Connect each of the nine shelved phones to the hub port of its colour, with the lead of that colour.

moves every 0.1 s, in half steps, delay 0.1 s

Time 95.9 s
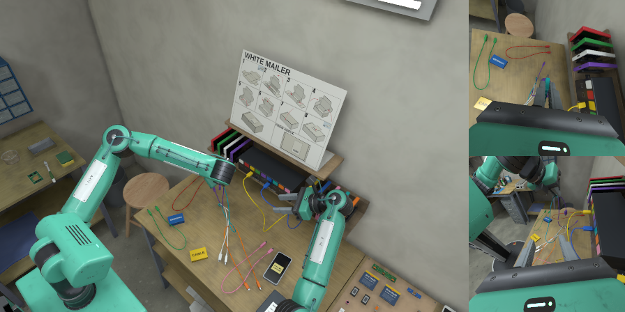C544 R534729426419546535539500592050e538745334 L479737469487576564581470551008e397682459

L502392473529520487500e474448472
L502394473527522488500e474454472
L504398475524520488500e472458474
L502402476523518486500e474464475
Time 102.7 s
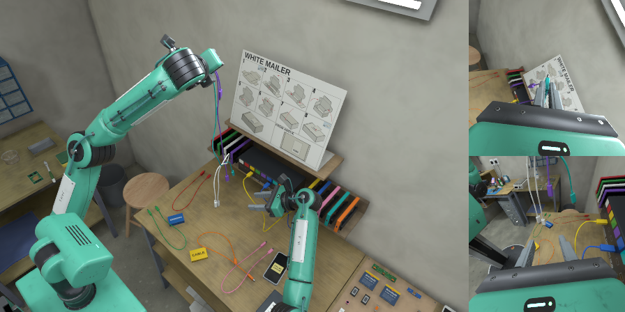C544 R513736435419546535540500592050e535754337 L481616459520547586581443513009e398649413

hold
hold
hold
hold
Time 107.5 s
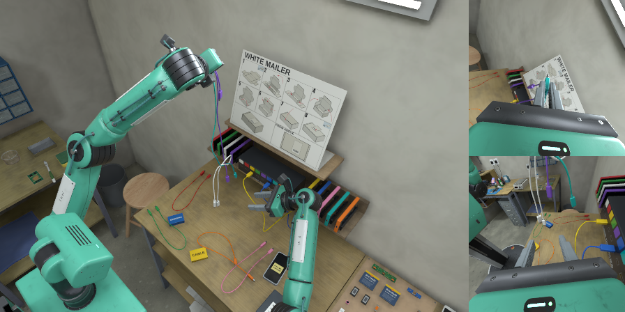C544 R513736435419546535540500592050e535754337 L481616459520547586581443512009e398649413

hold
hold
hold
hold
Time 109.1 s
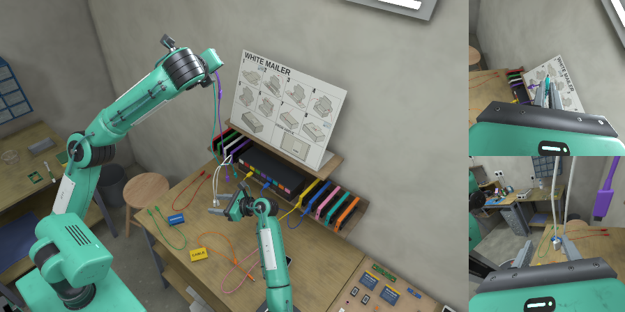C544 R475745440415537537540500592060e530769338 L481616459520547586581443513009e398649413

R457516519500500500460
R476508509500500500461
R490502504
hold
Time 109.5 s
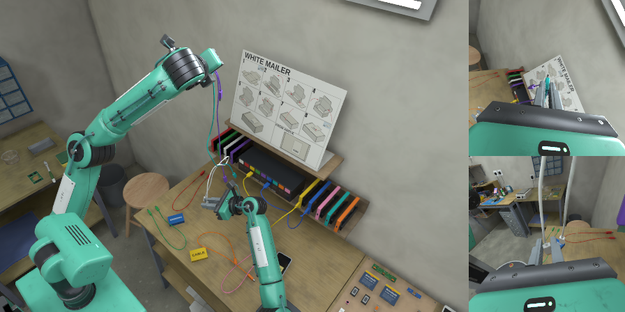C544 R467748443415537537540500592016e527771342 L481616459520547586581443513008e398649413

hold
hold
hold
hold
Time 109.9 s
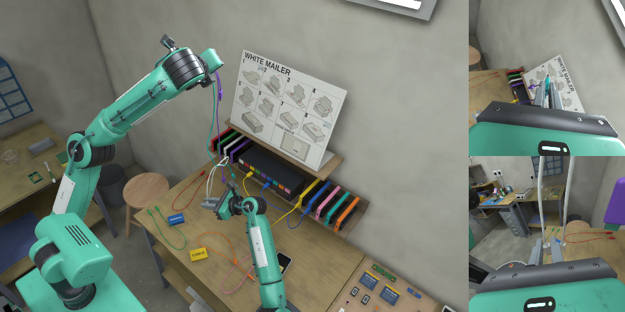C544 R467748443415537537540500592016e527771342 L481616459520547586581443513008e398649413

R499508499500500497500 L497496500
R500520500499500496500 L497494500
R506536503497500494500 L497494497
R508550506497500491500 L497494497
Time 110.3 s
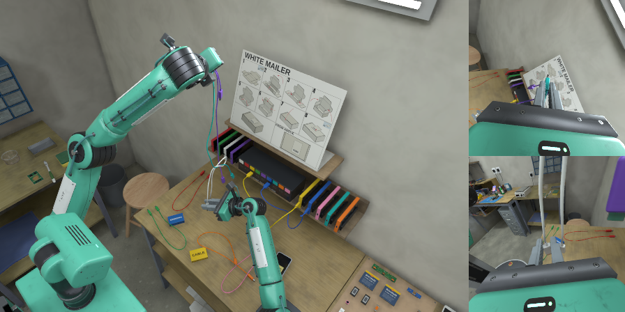C544 R467752443416539537540500592016e527772342 L481615459520547586581443513008e399649412

R510566507495500489500 L496494498
R510574507493500487500
R511576506495500486500
R513578507493500484500
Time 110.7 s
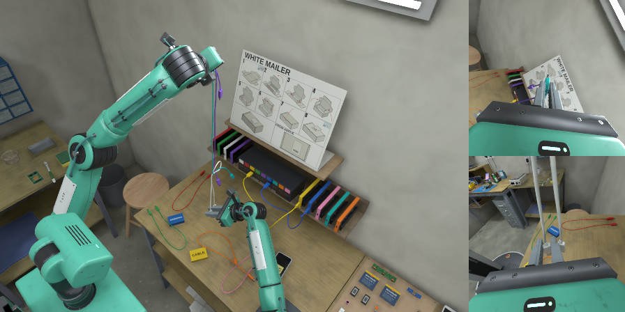C544 R470767445419548535540500592016e526774341 L482615459520548586581443513009e400650411

R513580507493500484500
R511580509495500486500
R511580509495500486500
R513580507493500484500
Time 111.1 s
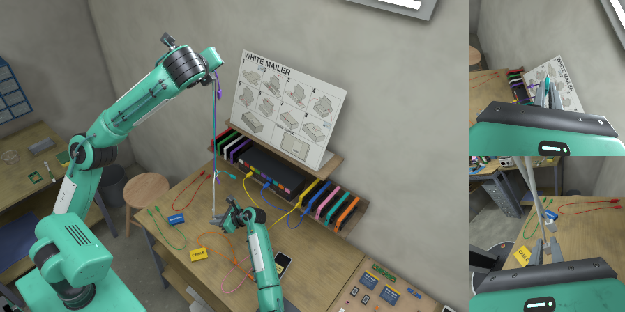C544 R474784447425557532539500592016e525777340 L482615459520548586581443513009e400650411

R511582506493500484500
R510580507493500484500
R510572507495500486500
R508562506495500489500
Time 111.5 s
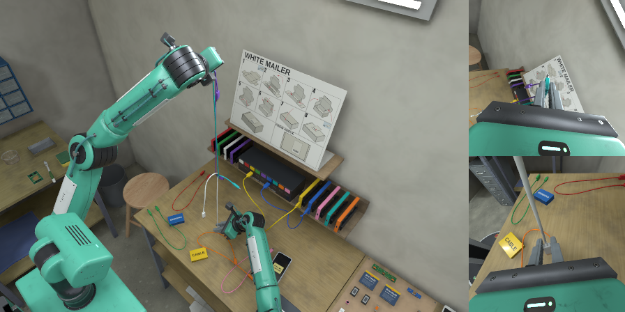C544 R477801449431566529539500592016e524779341 L481615459520548586581443513009e400650411

R504544504497500491500
R501528501497500494500
R497514500
hold
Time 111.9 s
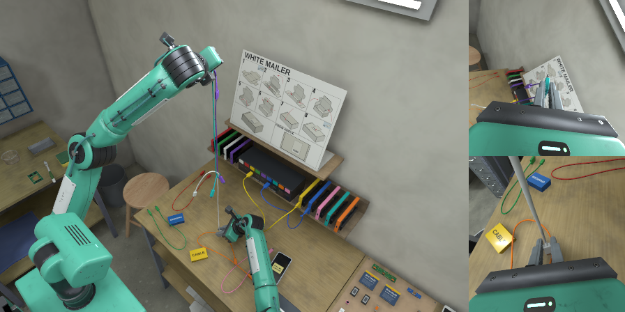C544 R479809450435571528539500592016e522780342 L481615459520547586581443513009e400649411

R494502500500500500500
hold
R496504498500500500540
hold
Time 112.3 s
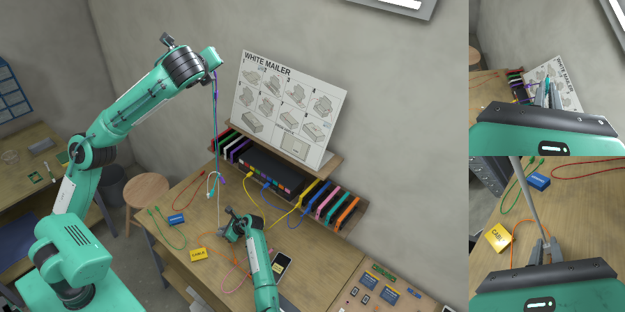C544 R479809450435571528539500592016e522780342 L481615459520547586581443513009e400650411

hold
hold
hold
hold
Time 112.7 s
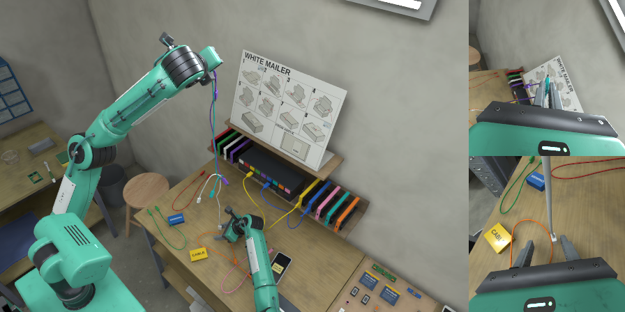C544 R479809450435571528539499592056e522780342 L481615459520547586581443513008e400649411

hold
R502496496
R507490493
R524474488 L500506497
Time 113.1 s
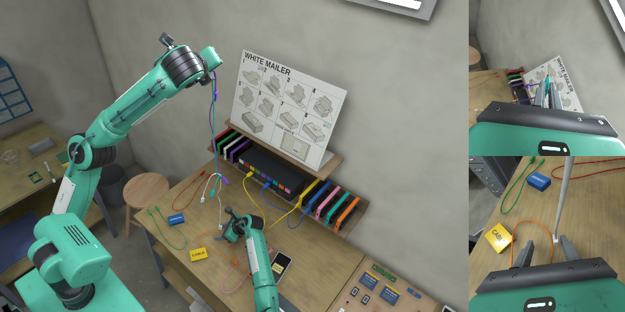C544 R479809450435571528539500592056e522780342 L481615459520547586581443513008e400650411

R540456481 L500514497
R550440477 L497522497
R555432473 L494530497
R556424475500500503500 L494530500
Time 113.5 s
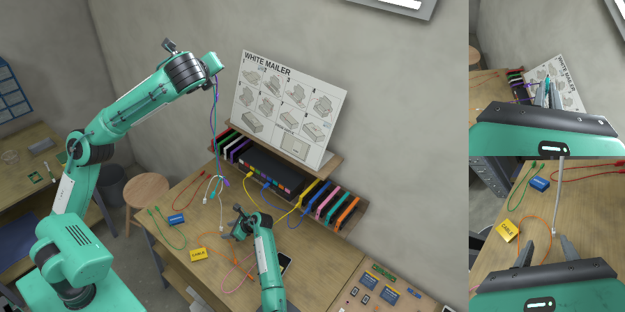C544 R488799445435571528539500592056e526776339 L482619459520547586581443512008e397649415

R550420477503500506500 L496524501
R543414481504500510500 L497514500
R539408483505500514500 L496504498
R533406483507500516500
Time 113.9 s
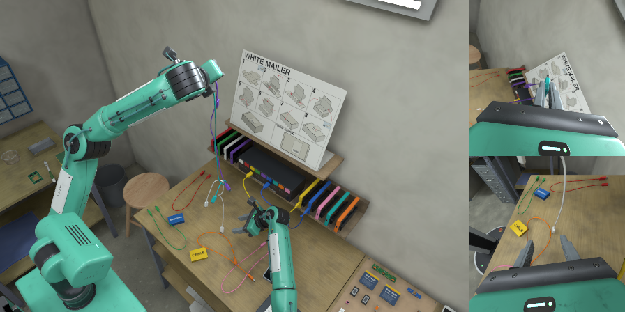C544 R500780441431566530540500592056e532768335 L482623459520547586581443513008e393649420

R532404484507500516500
R531404487507500516500
R529408487507500516500
R527414488505500514500
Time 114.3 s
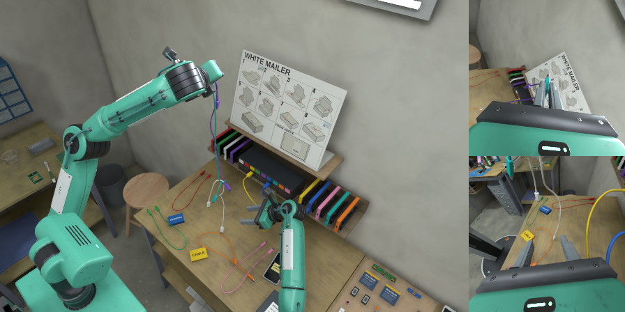C544 R507759437424555533540500592056e534762333 L481623459520547586581443513009e393649420

R523426489505500511500
R514446492504500507500
R509466495503500506500
R503482497 L496500498
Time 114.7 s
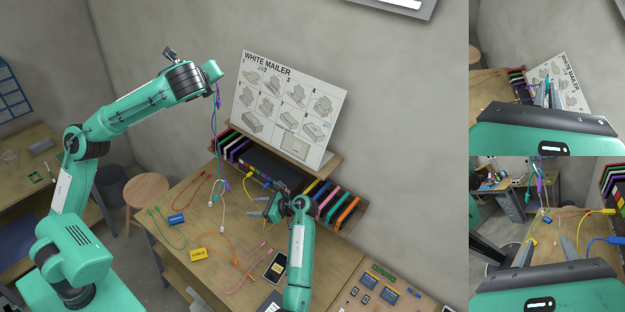C544 R512745435420548535540500592056e535757334 L482623459520547586581443512009e393649420

hold
hold
hold
hold
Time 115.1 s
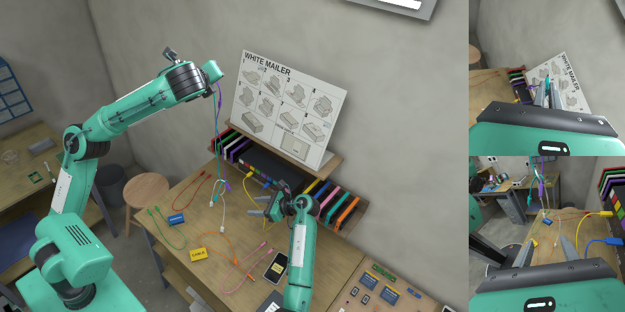C544 R513744435419547535540500592056e536757334 L482624459520547586581443513008e393649420

hold
hold
hold
hold
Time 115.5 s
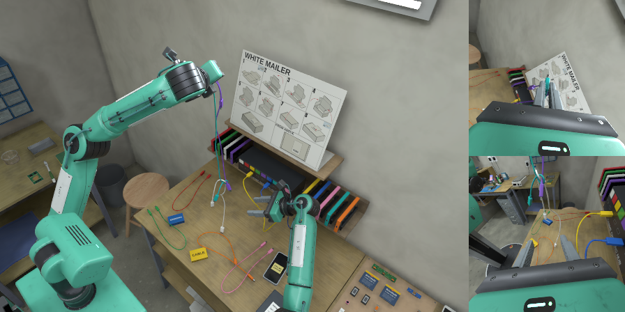C544 R513744435419547535540500592056e536757334 L482624459520547586581443513008e393649420

hold
hold
hold
hold
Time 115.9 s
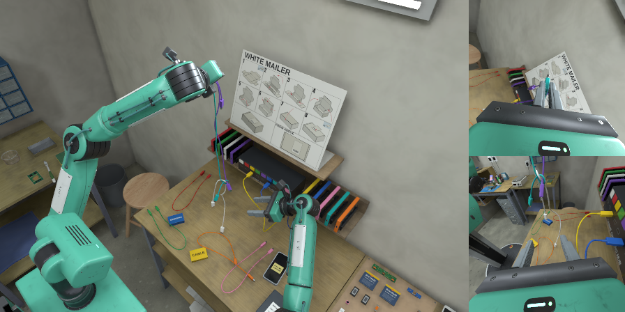C544 R513744435419547535540500592056e536757334 L482624459520547586581443513008e393649420

hold
hold
hold
hold
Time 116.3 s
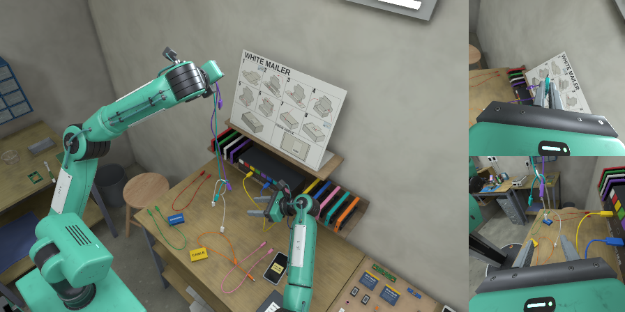C544 R513744435419547535540500592056e536757334 L481624459520547586581443513009e393649420

hold
hold
hold
hold
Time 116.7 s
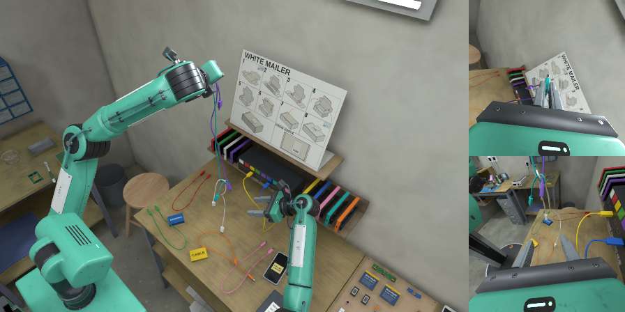C544 R513744435419547535540500592056e536757334 L482624459520547586581443512009e393649420

hold
hold
hold
hold
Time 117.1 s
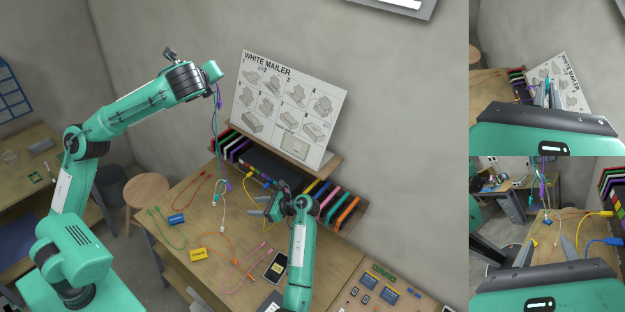C544 R513744435419547535540500592056e536757334 L482624459520547586581443512009e393649420

hold
hold
hold
hold
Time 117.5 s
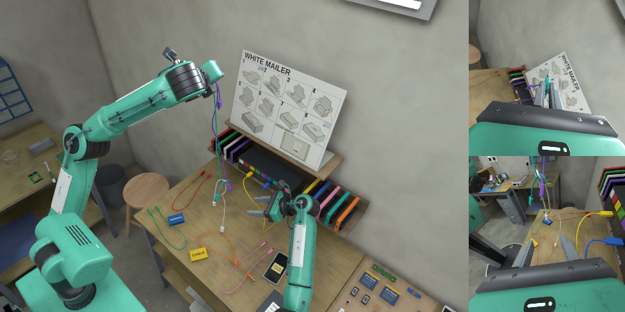C544 R513744435419547535540500592056e536757334 L482624459520547586581443513009e393649420

hold
hold
hold
hold
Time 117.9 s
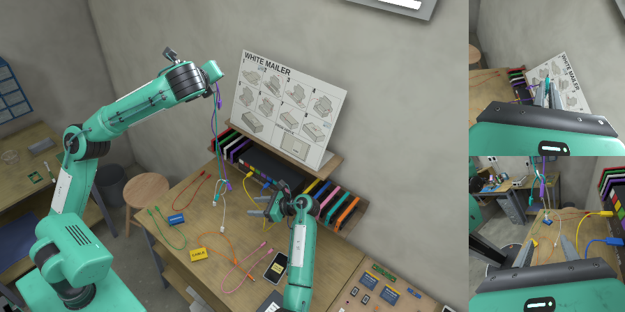C544 R513744435419547535540500592056e536757334 L482624459520547586581443513009e393649420

hold
hold
hold
hold
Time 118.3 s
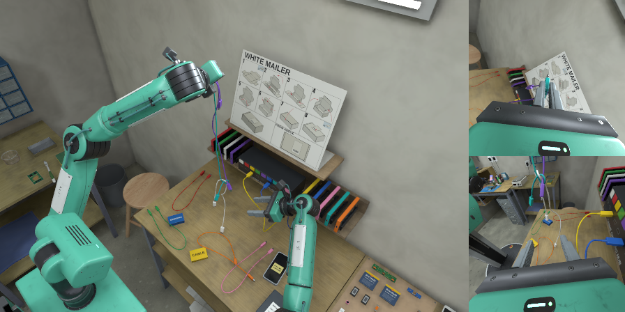C544 R513744435419547535540500592056e536757334 L482624459520547586581443513009e393649420

hold
hold
hold
hold
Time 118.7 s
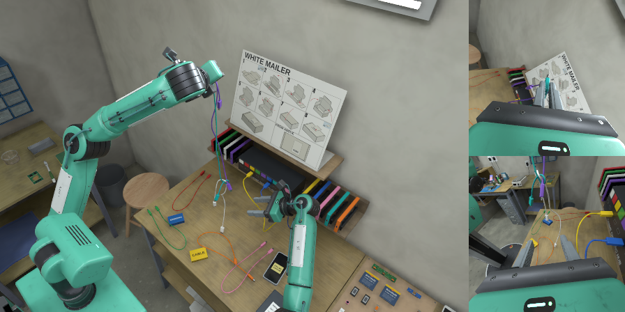C544 R513744435419547535540500592056e536757334 L482624459520547586581443512009e393649420

R496498501
hold
hold
hold
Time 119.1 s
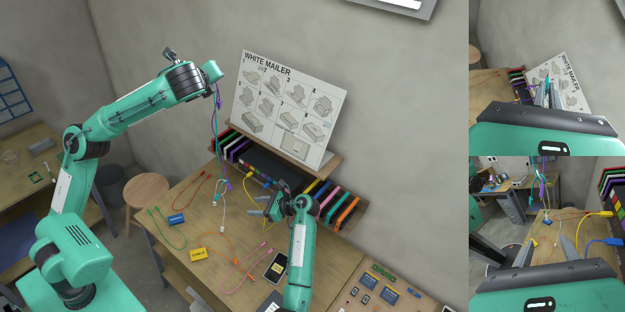C544 R512744435419547535540500592056e535757334 L481624459520547586581443512009e393649420

hold
hold
hold
hold
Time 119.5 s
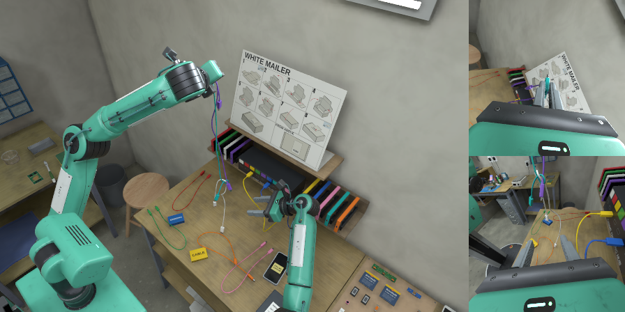C544 R512744435419547535540500592056e535757334 L482624459520547586581443512009e393649420

hold
hold
hold
hold
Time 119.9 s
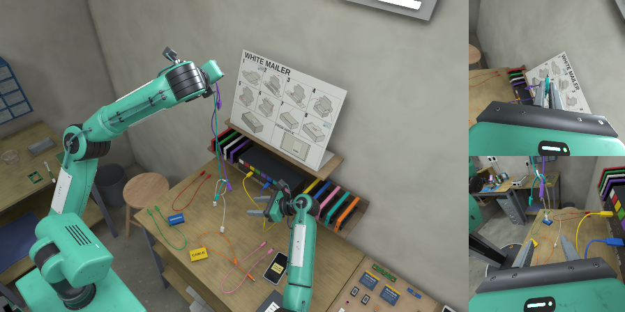C544 R512744435419547535540500592056e535757334 L482624459520547586581443513009e393649420

hold
hold
hold
hold
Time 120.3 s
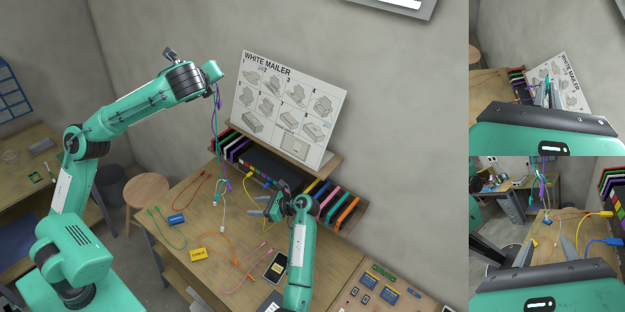C544 R512744435419547535540500592056e535757334 L482624459520547586581443512009e393649420

hold
hold
hold
hold
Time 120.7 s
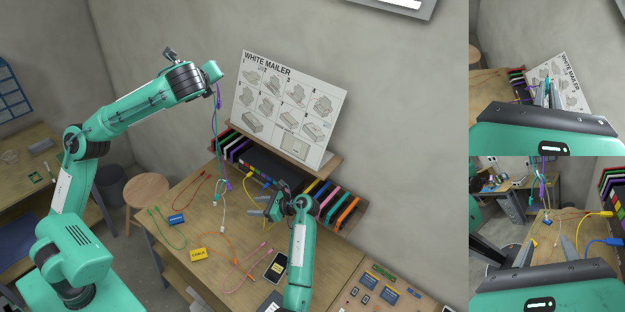C544 R512744435419547535540500592056e535757334 L481624459520547586581443513009e393649420

hold
hold
hold
hold
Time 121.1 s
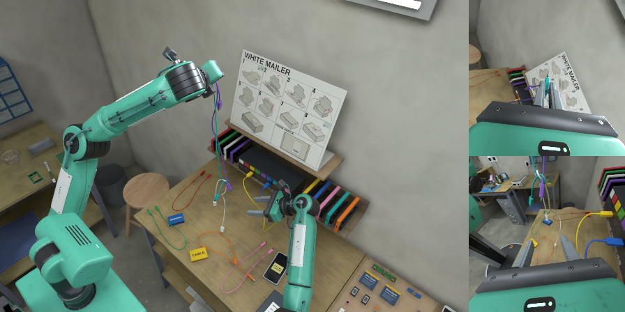C544 R512744435419547535540500592056e535757334 L481624459520547586581443513009e393649420

hold
hold
R486502502501500501540
R471506508501500504540
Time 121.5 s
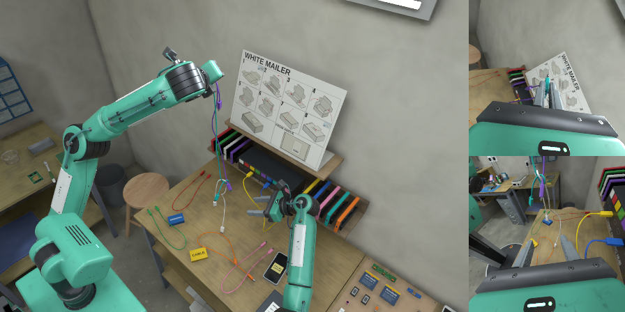C544 R512744435419547535540500592056e535757334 L481624459520547586581443513009e393649420

R451512518503500506540
R434516526504500507529
R424520528503500509500
R424520528503500509500
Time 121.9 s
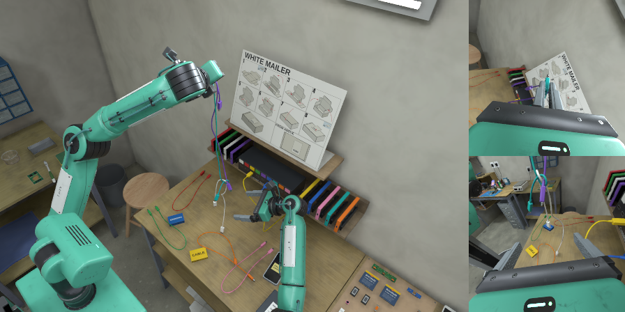C544 R501747440417542536540500592110e533762336 L482624459520547586581443513009e393649420

R423524529504500507500
R423526529
R421528530501500501500
R426530529501500501460
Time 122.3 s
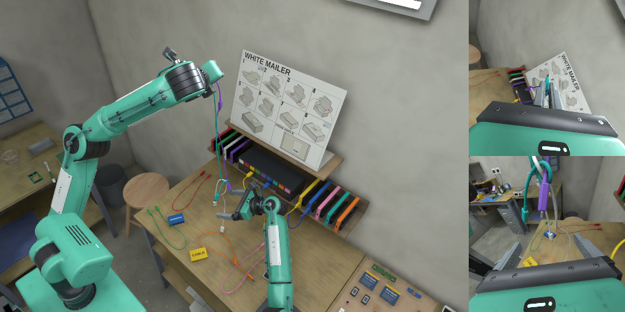C544 R484753447415538537540500592110e529769340 L481624459520547586581443513008e393649420

R436526525500500500460
R446520521500500500460
R466512513500500500460
R483506505500500500460
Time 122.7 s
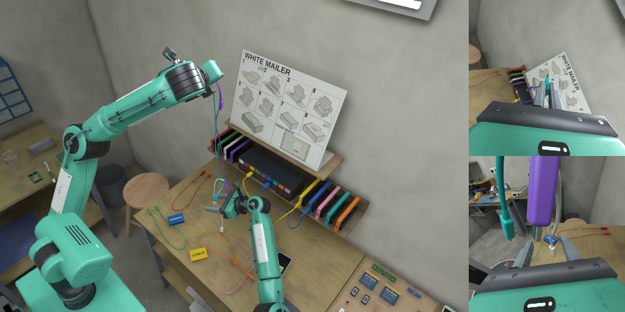C544 R471759452415537537539500592047e524773346 L481624459520547586581443513008e393649420

R494500500500500500463
hold
R499498499
hold
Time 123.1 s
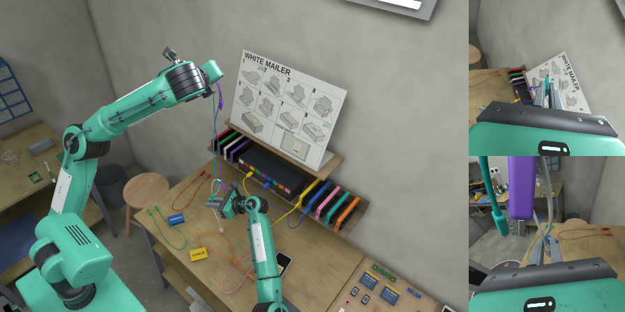C544 R470760453415537536539500592013e524773347 L481624459520547586581443513008e393649420

hold
hold
hold
hold
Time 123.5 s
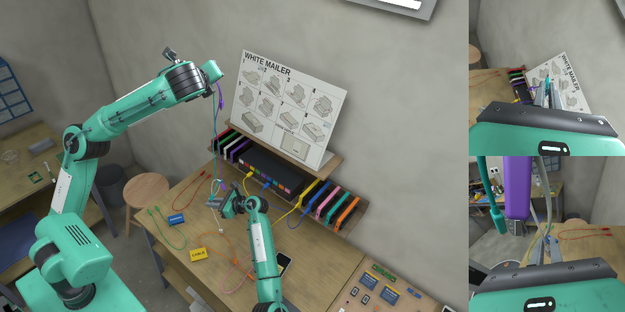C544 R470760453415537536539500592013e524773347 L481624459520547586581443513008e393649420

hold
hold
hold
hold
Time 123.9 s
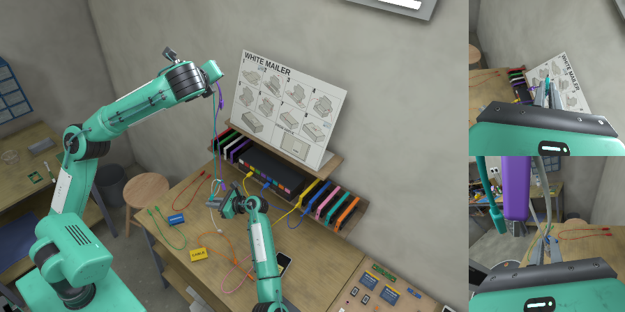C544 R470760453415537536539500592013e524773347 L481624459520547586581443513008e393649420

R499498499
hold
hold
R500506497500500497500 L497494497
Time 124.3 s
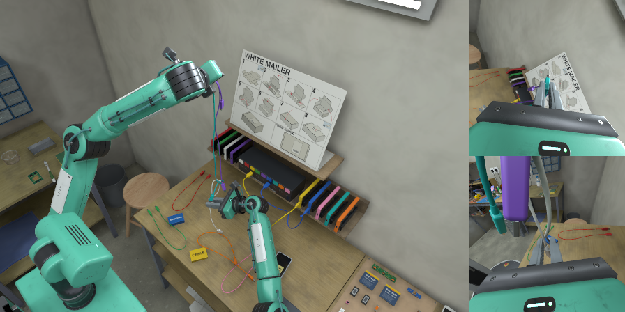C544 R470760453415537536539500592013e524773346 L481624459520547586581443513008e393649420

R500518497499500496500 L496488498
R503534497496500493500 L496478498
R506550497495500489500 L497472500
R509562495495500486500 L499468499
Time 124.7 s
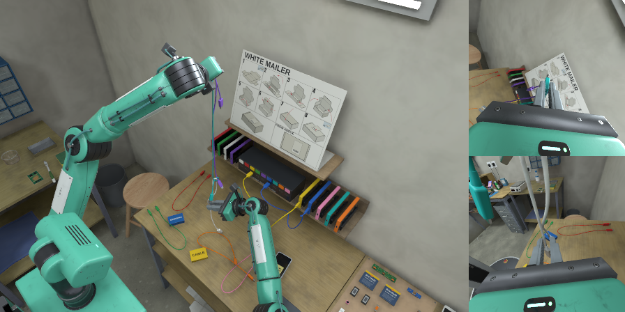C544 R471765452416541536539500592013e524774346 L481621459520548586581443513009e394649418

R509574495493500484500 L497468497
R509584495492500483500 L496470496504502499500
R507592493491500481500 L492472497
R507590493491500481500 L492482497
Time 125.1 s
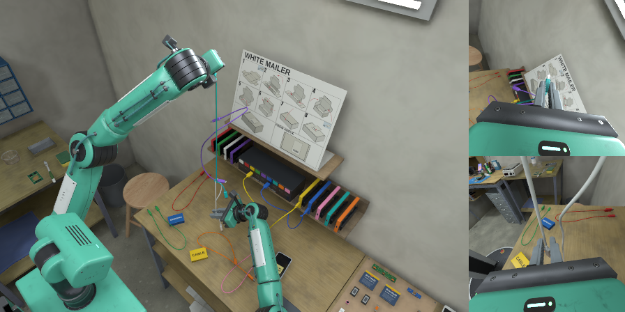C544 R474780451422552534539500592001e524775344 L482616459520548586582444512008e399650413

R509576495492500483500
R510556496495500486500
R504524499
hold
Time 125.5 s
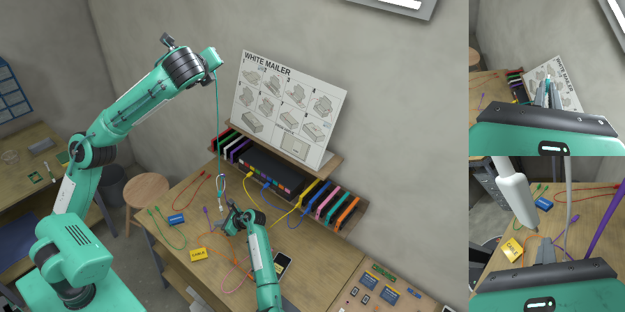C544 R476795450428562531539500592000e524777343 L482615459520547586581443512008e399650412

hold
R499498499 L496498498
hold
hold
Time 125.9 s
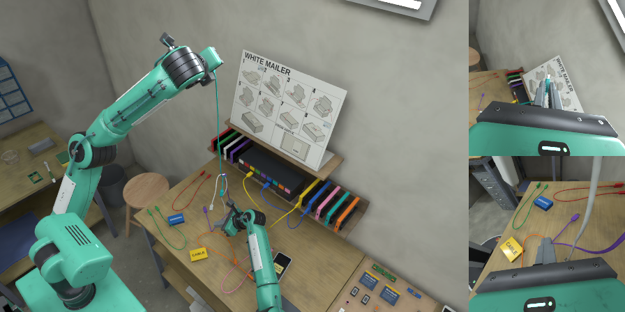C544 R476795450428562531539500592000e524777342 L481615459520547586581443512008e399650412

hold
hold
hold
hold
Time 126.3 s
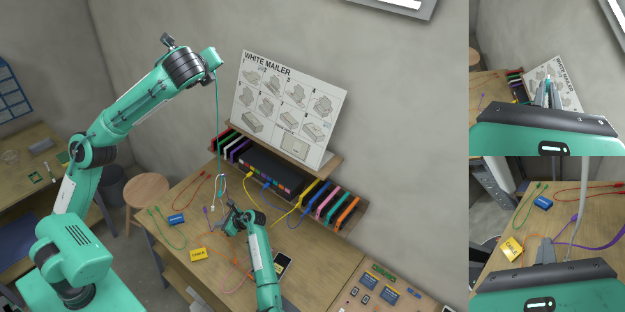C544 R476795450428562531539500592000e524777342 L481615459520547586581443512008e399650412

hold
hold
hold
hold
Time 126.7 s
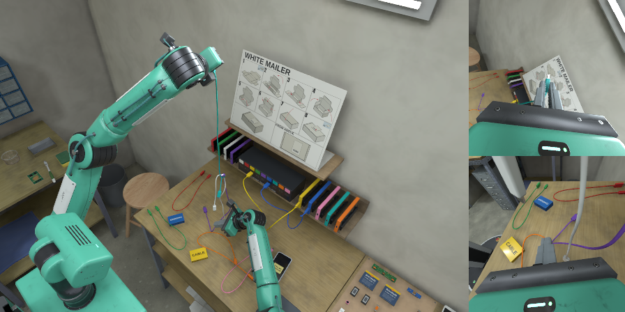C544 R476795450428562531539500592000e524777342 L481615459520547586581443512008e399650412

hold
hold
hold
hold
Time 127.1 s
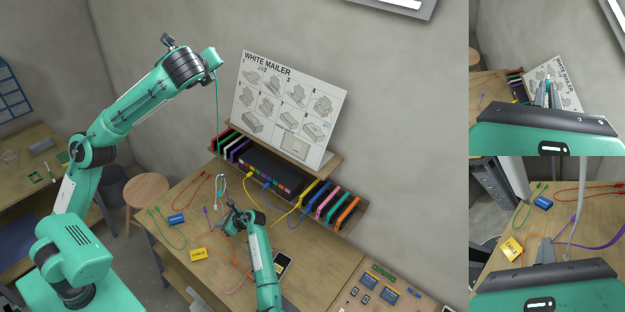C544 R476795450428562531539500592000e524777342 L481615459520547586581443512008e399650412

hold
hold
hold
hold
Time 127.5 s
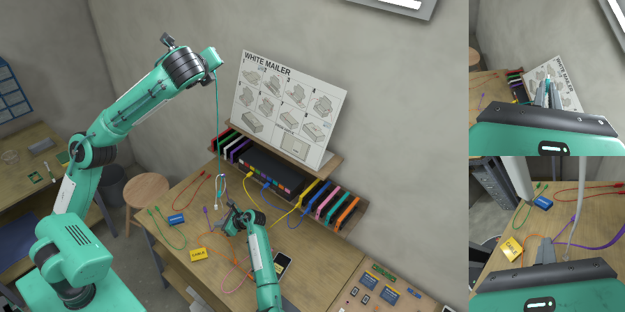C544 R476795450428562531539500592000e524777342 L481615459520547586581443512008e399650412

R504492496
R516482491
R530468485
R543454481501502501540
R544440480504506504540
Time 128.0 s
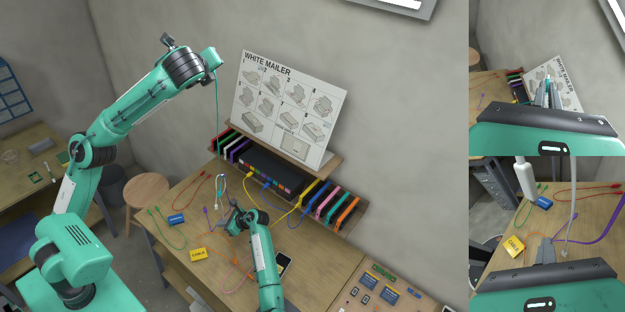C544 R480792449428562531539500592000e526775341 L481615459520547586581443512008e399650412

R542426480504510507540
R533414485505516511540
R521406491509522516540
R514404492511526517539
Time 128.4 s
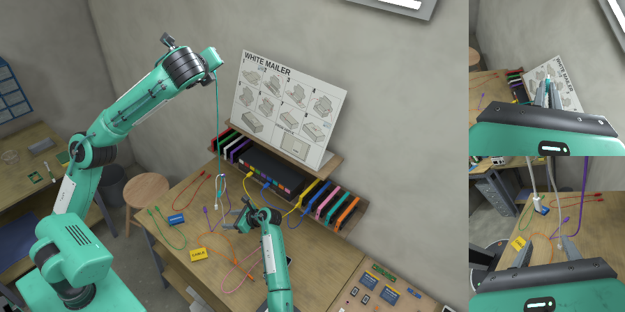C544 R489776445427557539547499588071e531771334 L482615459520547586581443512008e399650412

R513404493511526517500
R511412495512522516500
R510426496511520514500
R506446497507514510500
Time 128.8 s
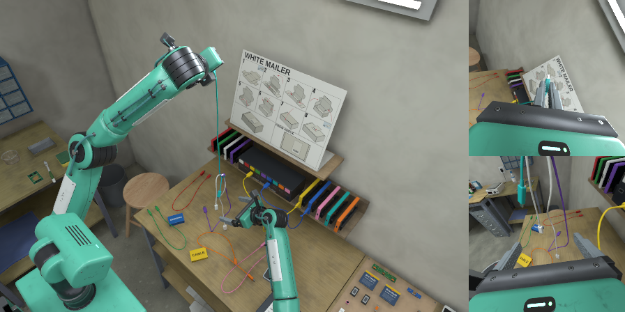C544 R493756443430543557563499578110e534769327 L481615459520547586581443512008e399650412

R501466499504508507500
R499484499
hold
R497498500
